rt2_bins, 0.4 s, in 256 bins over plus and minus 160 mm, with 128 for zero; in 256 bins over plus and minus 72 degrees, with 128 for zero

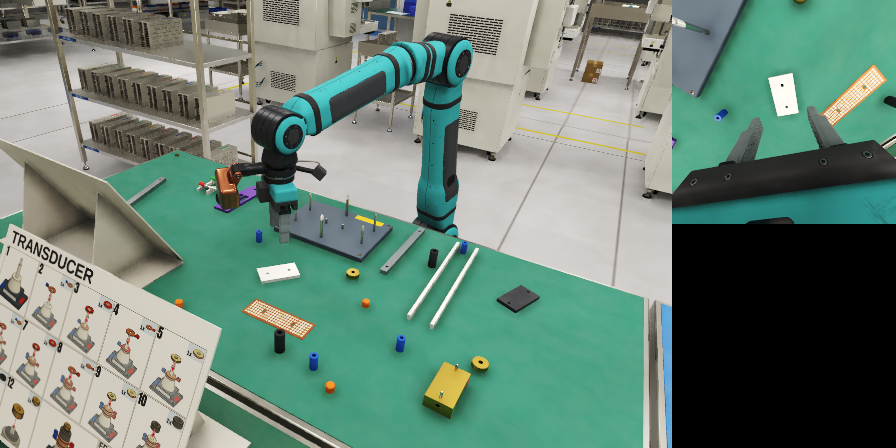R 590 -383 922, 0 0 -100, 85 52 0, 63. Camera 1453 -149 1460, -86 -11 -50, -16 99 6

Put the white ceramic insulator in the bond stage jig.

0 128 127 105 128 128 127 109
